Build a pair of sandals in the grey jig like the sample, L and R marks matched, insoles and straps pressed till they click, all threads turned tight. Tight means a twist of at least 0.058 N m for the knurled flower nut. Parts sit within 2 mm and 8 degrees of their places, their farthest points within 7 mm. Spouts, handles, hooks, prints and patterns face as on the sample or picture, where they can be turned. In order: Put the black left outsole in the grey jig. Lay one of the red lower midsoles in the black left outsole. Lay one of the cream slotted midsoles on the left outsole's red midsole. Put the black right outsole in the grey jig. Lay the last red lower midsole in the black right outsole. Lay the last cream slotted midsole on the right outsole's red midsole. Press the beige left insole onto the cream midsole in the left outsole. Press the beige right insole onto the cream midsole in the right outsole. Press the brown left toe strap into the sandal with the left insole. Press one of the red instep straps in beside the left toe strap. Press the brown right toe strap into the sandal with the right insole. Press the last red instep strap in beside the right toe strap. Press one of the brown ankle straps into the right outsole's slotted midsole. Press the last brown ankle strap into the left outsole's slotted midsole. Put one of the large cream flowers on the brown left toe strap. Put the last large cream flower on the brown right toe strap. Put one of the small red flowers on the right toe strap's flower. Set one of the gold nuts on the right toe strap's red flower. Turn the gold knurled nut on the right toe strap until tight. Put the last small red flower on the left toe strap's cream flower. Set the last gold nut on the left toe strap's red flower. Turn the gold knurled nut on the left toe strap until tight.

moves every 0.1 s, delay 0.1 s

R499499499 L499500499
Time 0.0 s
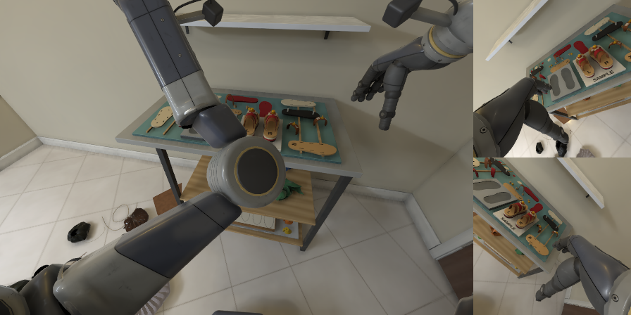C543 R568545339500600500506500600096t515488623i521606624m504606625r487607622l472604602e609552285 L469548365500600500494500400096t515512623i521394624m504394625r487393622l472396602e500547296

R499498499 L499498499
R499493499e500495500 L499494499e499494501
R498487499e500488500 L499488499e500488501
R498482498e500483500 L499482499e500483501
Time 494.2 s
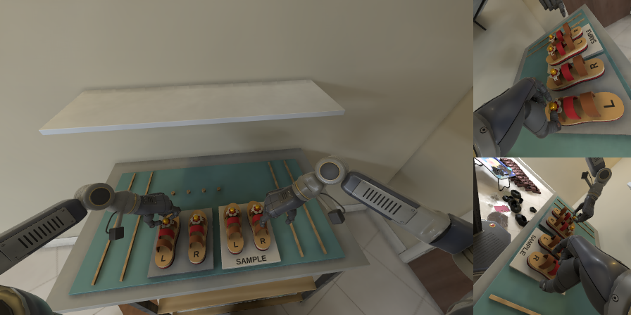C543 R528631321500600501401500489043t515507625i515587625m507543574r490540566l478539559e611584277 L438644330502600502413503450012t517472606i518434608m507457574r490460566l479461559e374580255

L500499499501481498500
L500499498501481498500t500498500i500503500
L500500498501482499500t500495500i500505500
L500501499501485499500i500505500
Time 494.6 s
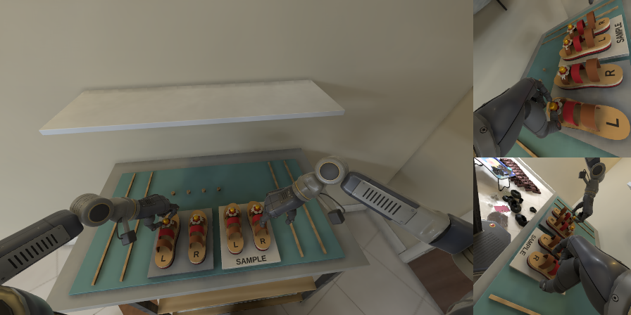C543 R528631321500600500401500489043t515507625i515587625m507543574r490540566l478539559e611584277 L438644330503600504431505428011t517472606i518435608m507457574r490460566l478461559e373578249

L500501499501490499500i501505500e501503496
L500500499500496499500i501505500
Lt500501500i500502499
Lt501493496i501509494m500500498r500500498l500500499
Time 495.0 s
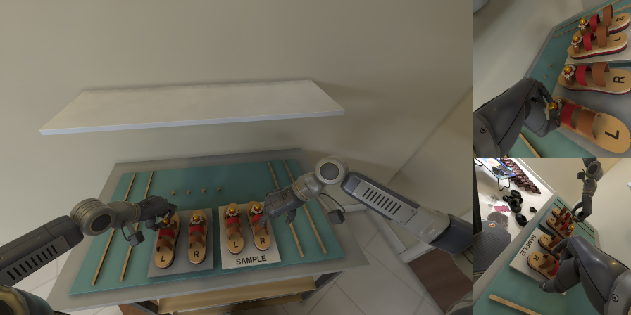C543 R528631321500600500401500489043t515507625i515587625m507543574r490540566l478539559e611584277 L438644330504600505440507420005t517468606i518440609m507457574r490460566l478461559e373579247

Lt502485491i503515489m500500497r500500497l501500497
Lt503481489i504518488m500500497r500500497
Lm500500497r500500497l501499497
Lt502480489i503520488m500500497r500500497
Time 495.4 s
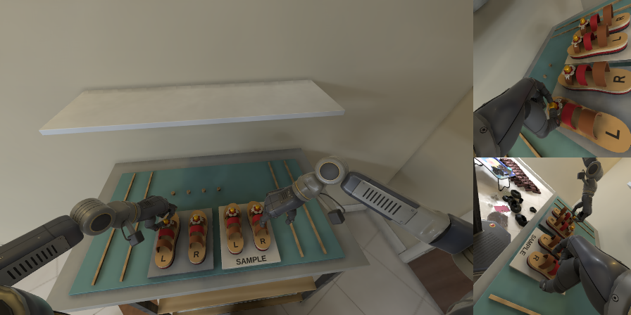C543 R528631321500600500401500489043t515507625i515587625m507543574r490540566l478539559e611584277 L438644330504600505440507420003t518467606i519441607m507457571r490460563l479461557e373579247

Lm500500497r500500497l500500498
Li504520487m500500497r500500497l500500498
hold
Lm500500497r500499497l500499498
hold
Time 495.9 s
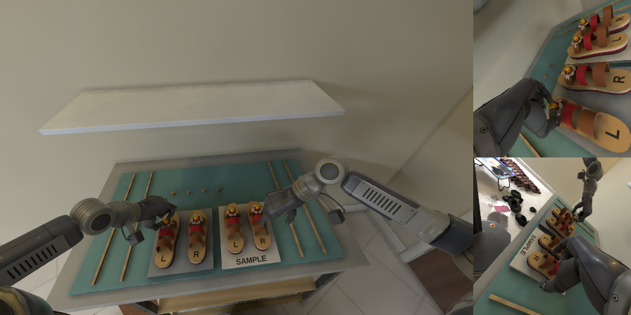C543 R528631321500600501401500489043t515507625i515587625m507543574r490540566l478539559e611584277 L438644330504600505440507420003t517467606i518441608m507456567r490460559l479460553e373579247

Lt503480488m500500497l500499498
L500500499500503500500m500499498r500499499
L501501499500510500500
L501502499500515500500
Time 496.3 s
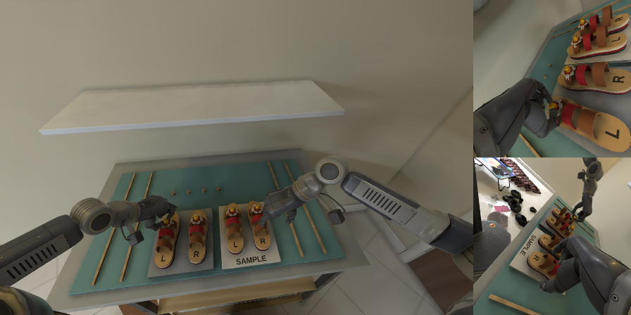C543 R528631321500600501401500489043t515507625i515587625m507543574r490540566l478539559e611584277 L438644330504600505438506421003t517467606i518441608m507456564r490459557l478459551e373578247

L501502499500518500500m500499499r499499499
L501501498500519500500
L501501498500519500500
L502501498500518500500e502507510
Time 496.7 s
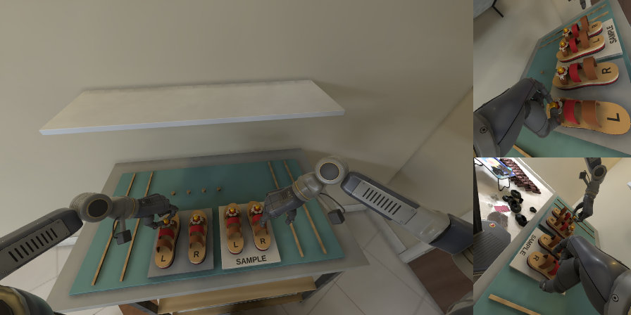C543 R528631321500600501401500489043t515507625i515587625m507543574r490540566l478539559e611584277 L438644330505600504421506439003t520466606i518441608m507455563r490458556l478459551e373578251

L502501498500519500500
L502501497500519500500
L501501497500519500500
L501501497500519500500e504504517
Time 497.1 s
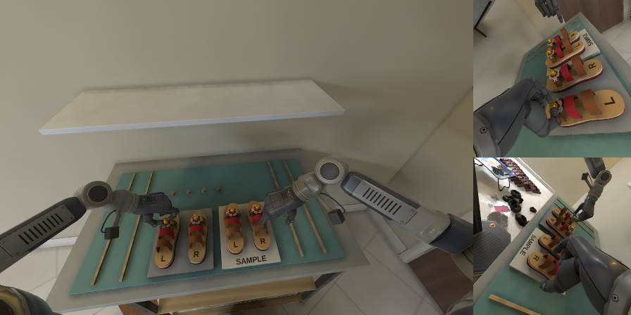C543 R528631321500600500401500489043t515507625i515587625m507543574r490540566l478539559e611584277 L439644330506600502408507462003t520466606i518441608m507455562r490458556l478459551e374581255

L501501497500519500500
L501501497500519500500
L501501497500519500500e505500521
L501501497500519500500
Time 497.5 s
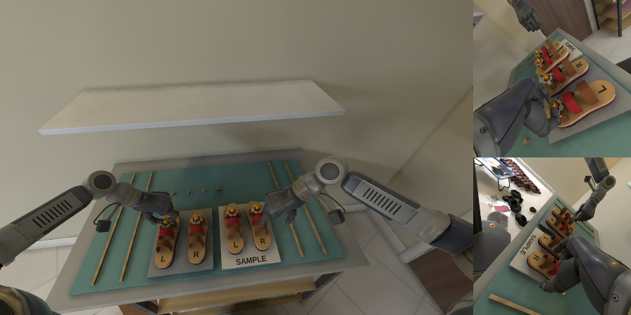C543 R528631321500600501401500489043t515507625i515587625m507543574r490540566l478539559e611584276 L439644330507600501401507488003t521466606i518441608m507455562r490458556l478459551e376582262

L501501497500519501500t498481488r500499499
L501501497500519501500
L500501497500519500500
L500501497500519500500e507497520
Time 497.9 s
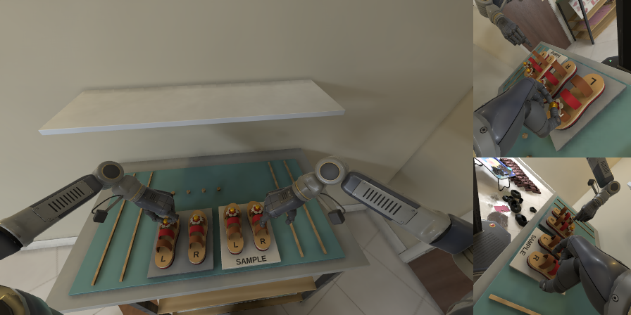C543 R528631321500600501401500489043t515507625i515587625m507543574r490540566l478539559e611584276 L439644330506600499401507516003t520466606i518441608m507455562r490457556l478459551e378581270

L500501497500519500500
L500501497500519500500
L500501497500519500500
L500501497500519501500e510495521
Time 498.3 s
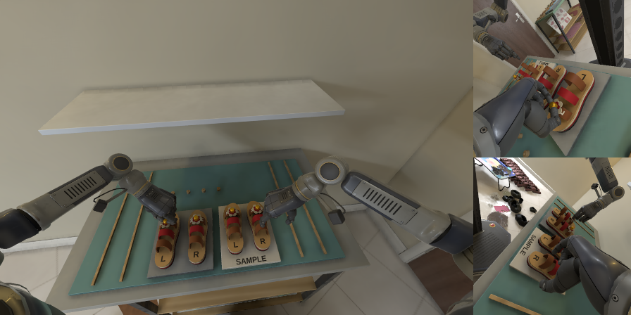C543 R528631321500600500401500489043t515507625i515587625m507543574r490540566l478539559e611584276 L439644330507600497409507541003t520466606i518441608m507455562r490457556l478459551e381580278

L500501497500519501500
L500501497500517500500i505521486
hold
hold
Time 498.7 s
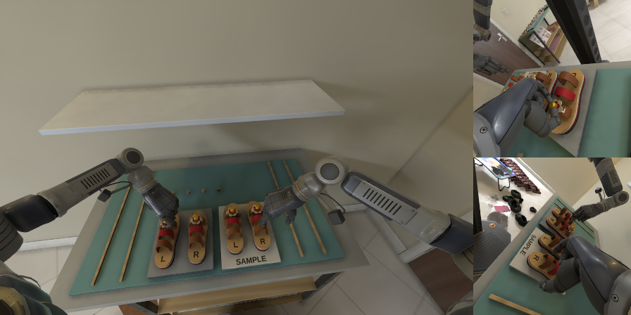C543 R528631321500600501401500489043t515507625i515587625m507543574r490540566l478539559e611584276 L440644329505600496423507563003t521466606i518441608m507455562r490457556l478459551e385579286

hold
L499499498t498488493i503514492
L499498498t500498499i501503499
L500498498500501500500t500501500i500499500
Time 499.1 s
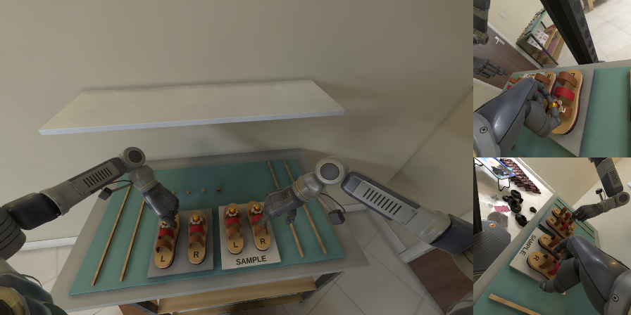C543 R528631321500600500401500489043t515507625i515587625m507543574r490540566l478539559e611584276 L439644329505600496424507565004t521466606i518441608m507455562r490457556l478459551e385579286

Lt500503500i500497500
Lt500504501i500496499
Lt499506499i499493499m500501502r500501501l500501501
Lt497504500i499495500m500501505r500501502l501502503
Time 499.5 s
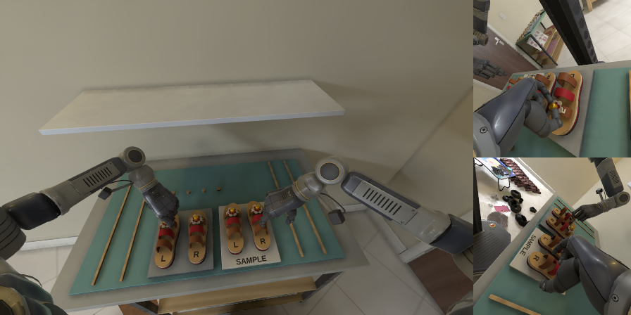C543 R528631321500600501401500489043t515507625i515587625m507543574r490540566l478539559e611584276 L440644329505600496425507565009t522470607i518437608m507455563r490457556l478459551e385579286

Lt497501500i499497500m500501506r500502506l501502505
Lm500500506r500501504
Lt498499500m499500506
L500500499m499500505r500500502l500500502
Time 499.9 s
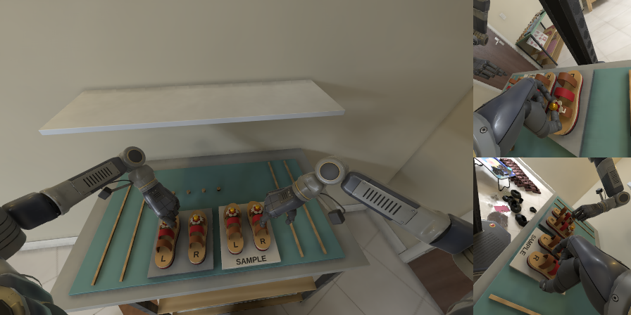C543 R528631321500600501401500489043t515507625i515587625m507543574r490540566l478539559e611584276 L440644329505600496425507565013t518473607i517433608m507456570r490459561l479461556e385579286

hold
Lr500500502l500500502
Lr500500502
Lr500500502l501500502
Lr500500502
L500499499500497500500
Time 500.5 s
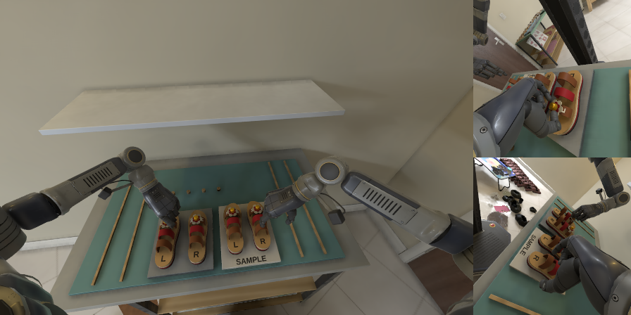C543 R528631321500600501401500489043t515507625i515587625m507543574r490540566l478539559e611584276 L439644329505600496425507565013t517472607i517433608m506456574r490459564l478461558e385579286

L500499499500491501500r500501501
L500499499500486501500e493500489
L499499499500483501500
L499499499500482500500
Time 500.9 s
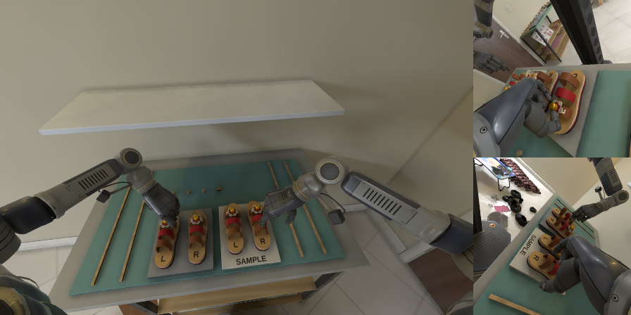C543 R528631321500600500401500489043t515507625i515587625m507543574r490540566l478539559e611584276 L439644329505600496417506556013t517472607i517433608m506456574r490460566l479461559e383579283

L500500499501481500500e492502483
L500500499501481501500
L499499499500481501500
L500499499500481500500
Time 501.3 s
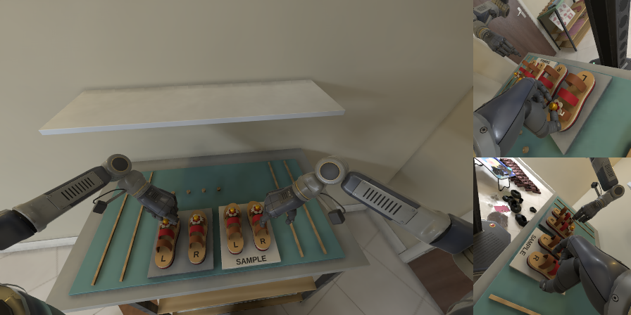C543 R528631321500600501401500489043t515507625i515587625m507543574r490540566l478539559e611584277 L439644330504600498405505531013t517472607i517433608m506456574r490460566l479461559e379580275

L500499499501481500500e493501480
L500500498501481500500
L499499499500481500500
L500499499500481500500
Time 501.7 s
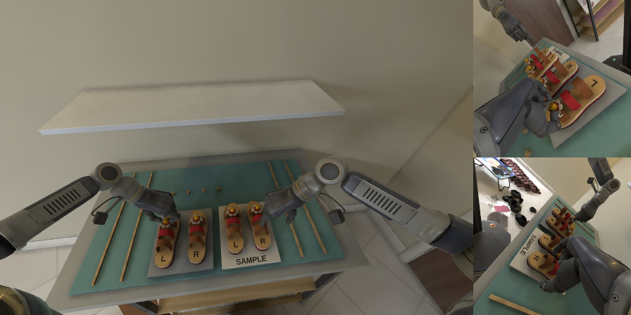C543 R528631321500600500401500489043t515507625i515587625m507543574r490540566l478539559e611584277 L439644330504600500400504502013t517472607i517433608m506456574r490460566l479461559e376580267

L500499499501481500500e495497482
L500499499501481500500
L499499499500481500500
L500500499500481499500
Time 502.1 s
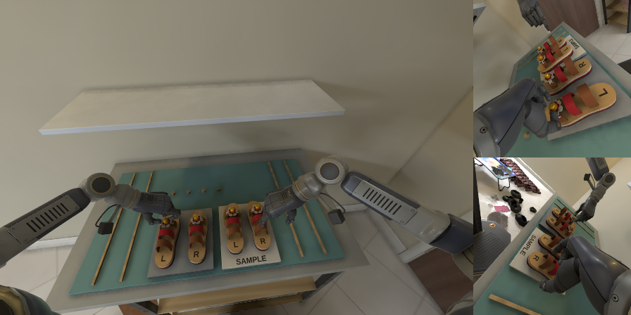C543 R528631321500600500401500489043t515507625i515587625m507543574r490540566l478539559e611584277 L439644330504600501404505474013t517472607i517433608m506456574r490460566l479461559e374580259

L500500499501481499500e497494487
L500499499501481500500
L499499499500481500500
L500500499500482499500t501495500i501505500
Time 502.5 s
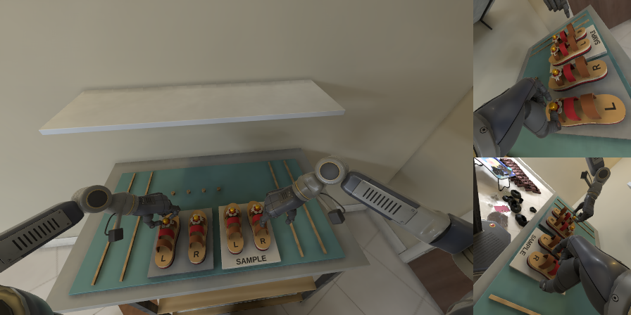C543 R528631321500600500401500489043t515507625i515587625m507543574r490540566l478539559e611584277 L438644330504600503415505447013t517472607i517433608m506456574r490460566l479461559e373577253

L500501499500484499500
L500501499500489500500t500496500i501505500
L500501499501495500500i500505500
Lt499500500i500505500
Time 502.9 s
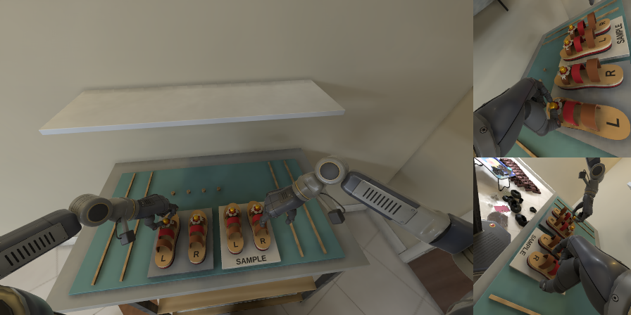C543 R528631321500600501401500489043t515507625i515587625m507543574r490540566l478539559e611584277 L438644330505600504430506429006t518468607i518437608m506456574r490460566l479461559e372574250

L501499499500500500500t500504500i500503500
Lt501495497i502507496m500500499r500499499l500500499e500496505
L500500499t502486492i503514490m500500497r500500497l500500498
Lt502480489i504518487l501500497
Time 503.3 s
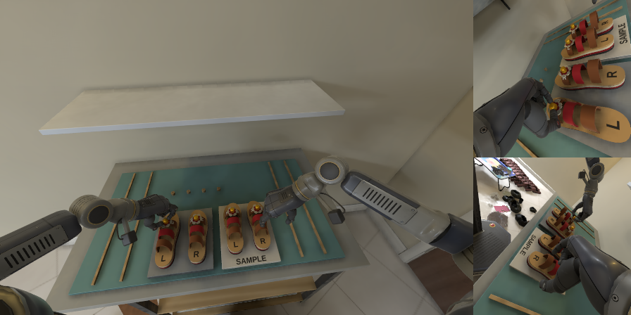C543 R528631321500600500401500489043t515507625i515587625m507543574r490540566l478539559e611584277 L438644330505600504430506429005t518469606i518441608m506456573r490460566l479461559e372574250

Lm500500497r500500497
L500500499500504500500t502480489i503520488m500500497r500500497l501499497
L500501500500511500500i504520487m500500497r500500497
L500502500500517500500m500500497r500500497l500500498
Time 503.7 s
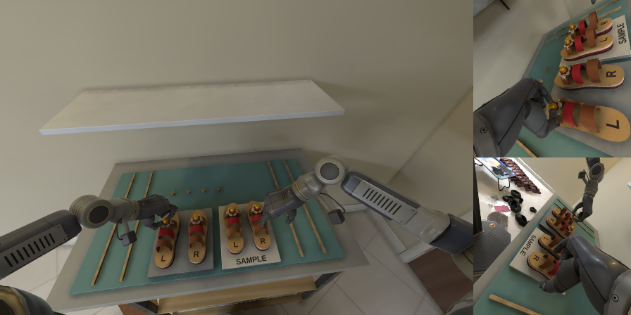C543 R528631321500600501401500489043t515507625i515587625m507543574r490540566l478539559e611584277 L438644330505600504429506430003t518467606i518441608m506456569r490460562l479461556e372574251

L500502499500519500500t502480488i504520486m500500497r500499497l500500498
L501502499500519500500
L501502499500519500500t500480488m501500497r500499498l500499498e503508513
L501502498500520500500
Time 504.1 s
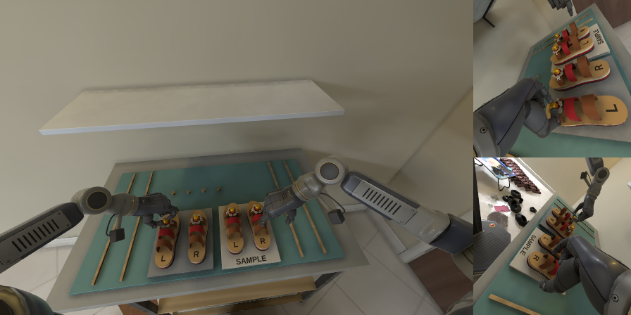C543 R528631321500600501401500489043t515507625i515587625m507543574r490540566l478539559e611584277 L438644330505600503413506450003t521467606i518441608m506456566r490459558l479460553e373578254

L501502498500520500500
L502502497500519500500t498481488m500499499r499499499l500499499
L502502497500519500500e504503517
L502502497500520500500
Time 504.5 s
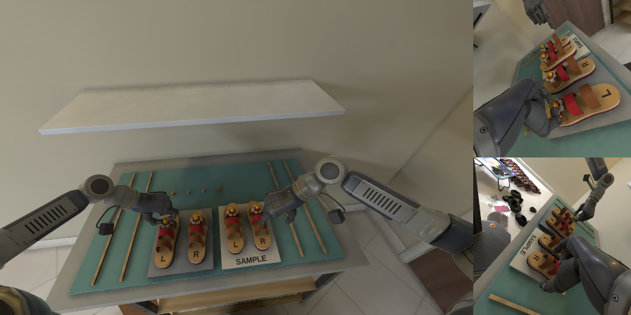C543 R528631321500600500401500489043t515507625i515587625m507543574r490540566l478539559e611584277 L438644330506600502403507476003t522466606i518441608m507456563r490459557l479459552e374580259

L502501497500520500500t497481488r500498499
L502501496500520500500
L501502497500520500500e506498521
L501502497500520500500
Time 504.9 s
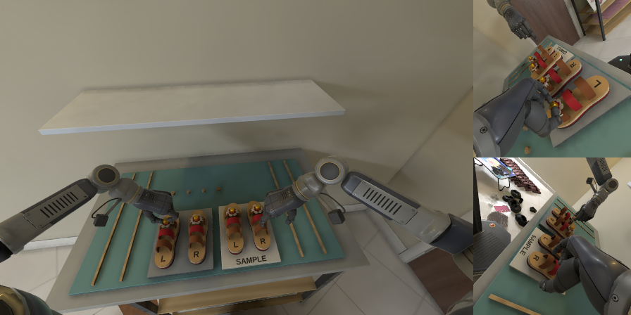C543 R528631321500600501401500489043t515507625i515587625m507543574r490540566l478539559e611584276 L439644330507600500400507503003t523466606i518441608m507455563r490457556l478459551e376581267

L501502497500520500500
L501502497500520500500
L501502497499520500500
L501502497499520500500t495481488i505521485e510496522
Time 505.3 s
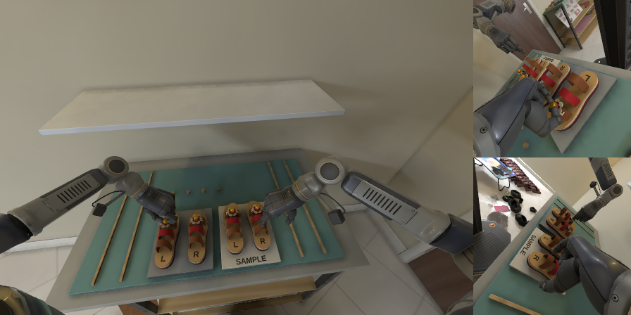C543 R528631321500600501401500489043t515507625i515587625m507543574r490540566l478539559e611584276 L439644330506600498405506531003t523466606i518441608m507455563r490457556l478459551e379580275

L500502497500520500500
L500502497500516500500
hold
hold
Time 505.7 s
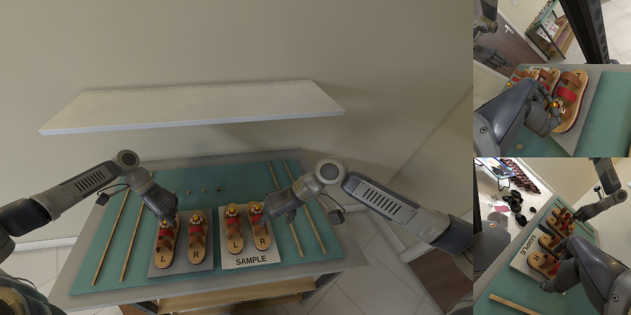C543 R528631321500600501401500489043t515507625i515587625m507543574r490540566l478539559e611584276 L439644330505600496416507554003t522466606i518441608m507455563r490457556l478459551e383579283

hold
L500500497t497490495i503512494
L500499497t501500500i500501500
Lt500501500i499499500
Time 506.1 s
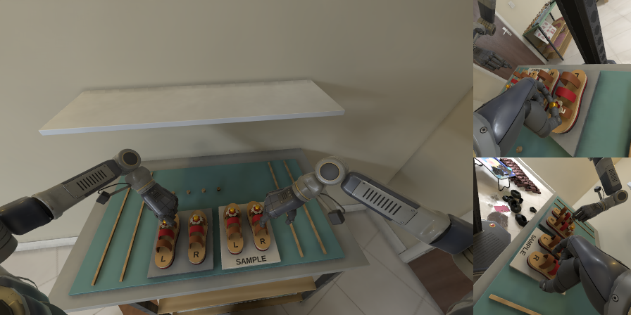C543 R528631321500600500401500489043t515507625i515587625m507543574r490540566l478539559e611584276 L439644330505600496417506555004t522466606i520441609m507455563r490457556l478459551e383579284

L500499498t501503500i499497499
Lt500504499i499496499
L500499499t498506500i499493499m500501503r500501502l500501501
Lt497503500i499495500m500501507r500504504l501503503
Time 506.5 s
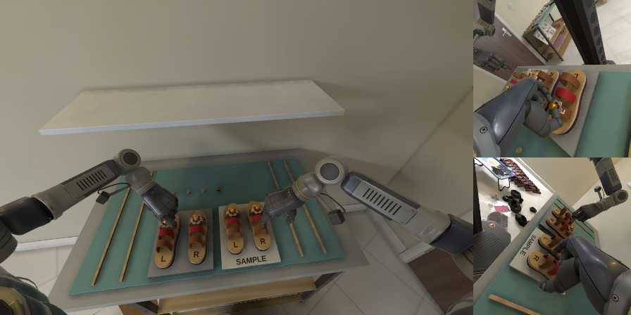C543 R528631321500600501401500489043t515507625i515587625m507543574r490540566l478539559e611584276 L439644329505600496417507556009t522470606i518437608m507455563r490457556l478459551e383579284

Lt497501501m500502507r500501505l501502505
Lt497499500i500501500m499500506r500501503l500501503
L501500499502498502500m499500504r500499504l500500502
L501500499503496503500m500500503l500500502
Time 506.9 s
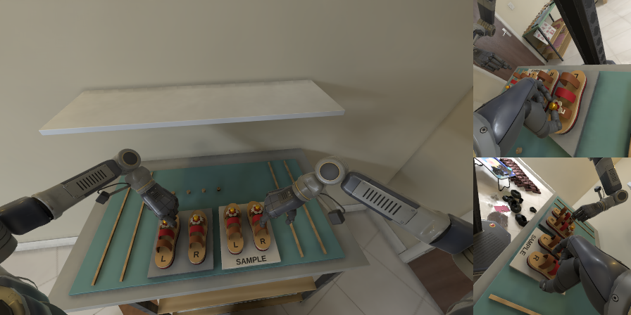C543 R528631321500600501401500489043t515507625i515587625m507543574r490540566l478539559e611584276 L439644329505600496417506556012t518472606i517434608m506457571r490459561l478461555e383579284

L500500499503496503500m500500502r500499503
L500500499503496503500r500500502l501500502
hold
L501500499500499501500r500501501l500500502
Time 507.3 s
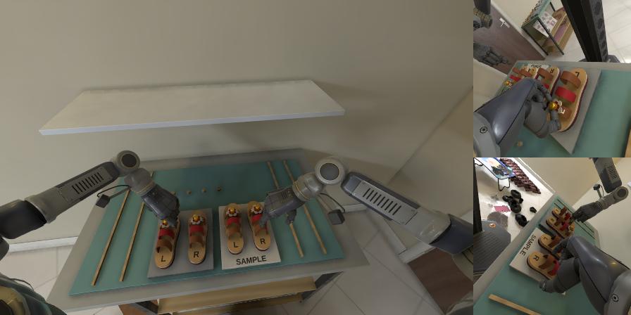C543 R528631321500600501401500489043t515507625i515587625m507543574r490540566l478539559e611584276 L439644330501600501414500551011t518472606i517434608m506457574r490459564l479461558e382578282

Lr500501501
Ll500500501
L500499499t500496500i501505500
Lt500495500
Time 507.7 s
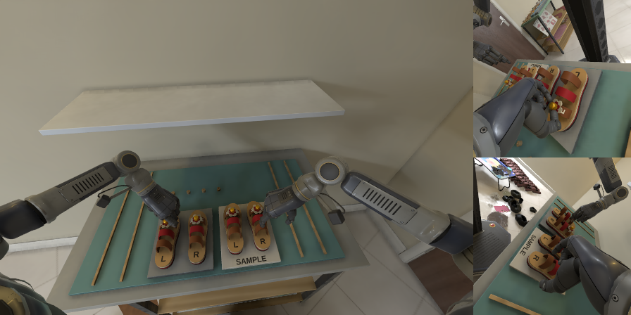C543 R528631321500600500401500489043t515507625i515587625m507543574r490540566l478539559e611584276 L439644330500600500414500550011t518472606i517434608m506457574r490460566l478461559e382578281

Li501505500
Li500505500
Lt500503500i500505500
Lt500501499i500502498
Lt500496498i501504497m500500499r500500499l500499499
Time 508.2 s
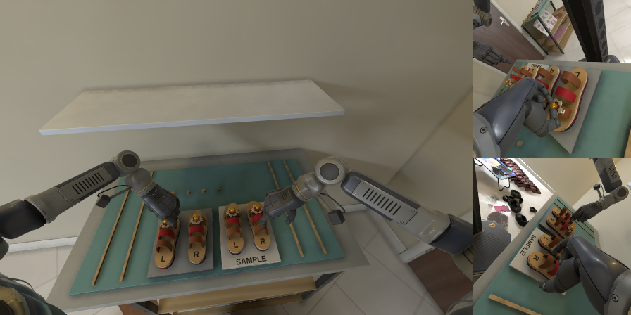C543 R528631321500600501401500489043t515507625i515587625m507543574r490540566l478539559e611584276 L439644330500600500414500550006t517469606i518441609m506457574r490460566l478461559e382578281

Lt501492496i502507495m500500497r500500497l501500497
Lt501492497i502508496l501499497
Lt501492497i502509496m500500497r500500497
Li501510496m500500497r500500497l501500498
Lm500500497l500500498
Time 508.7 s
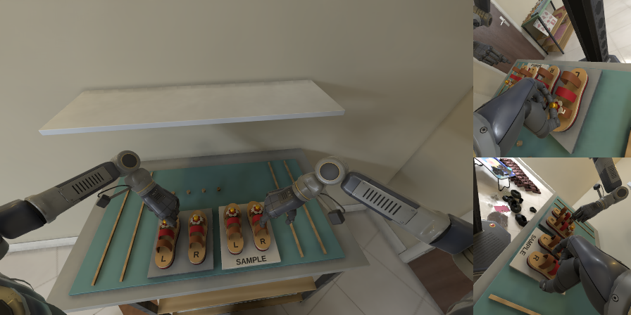C543 R528631321500600500401500489043t515507625i515587625m507543574r490540566l478539559e611584276 L439644330500600500414500550003t518467606i519441608m506457571r490460562l479460556e382578281

Lm500500497r500500497l500500498
hold
Lt501492496m500500497r500499497l500499498
hold
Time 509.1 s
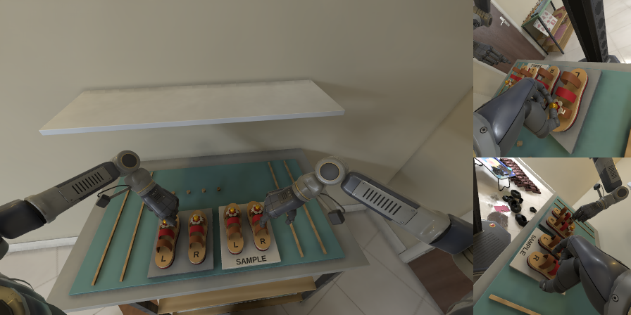C543 R528631321500600501401500489043t515507625i515587625m507543574r490540566l478539559e611584276 L439644330500600500414500550003t518467606i518442608m506457567r490460559l479460554e382578282

hold
Lm500499498r499499499l500499498
hold
hold
Lm500499499r500499499
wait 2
Lt501494497i501504497m500501502r500501501l500500501
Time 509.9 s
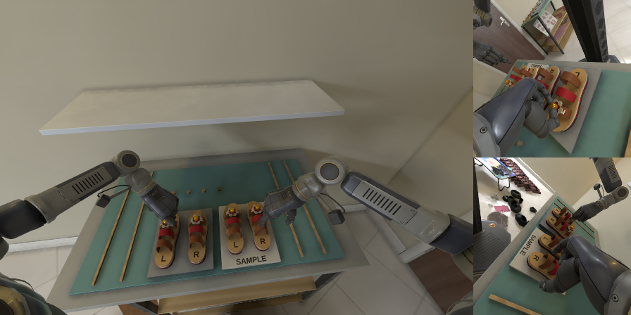C543 R528631321500600501401500489043t515507625i515587625m507543574r490540566l478539559e611584277 L439644330500600500414500550004t518467606i518442608m506455562r490457556l478458551e382578282

Lt500502500i500496500r500501502l500501502
L500500499i500495500m500501503r500501503
Lt501502500m500500503r500500503l501501502
hold
Li499500500m500500502r500500502l501500502
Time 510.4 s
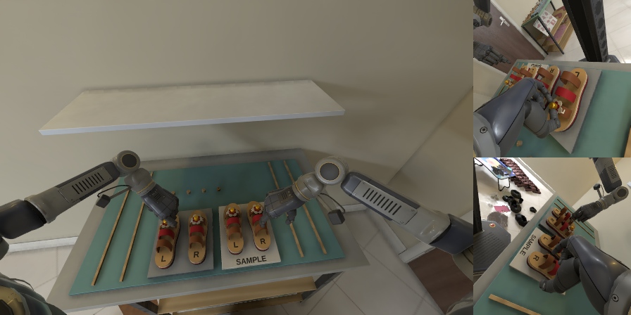C543 R528631321500600500401500489043t515507625i515587625m507543574r490540566l478539559e611584276 L439644330500600500414500550007t518469606i518437608m506456566r490459559l478460553e382578281

Li500501500
Lt501496499i501505499m500500501l500500501
Lt501491497i502511497m500500501r500500501
Lt501488496i502513496
Lt498489496i502512495m500500501
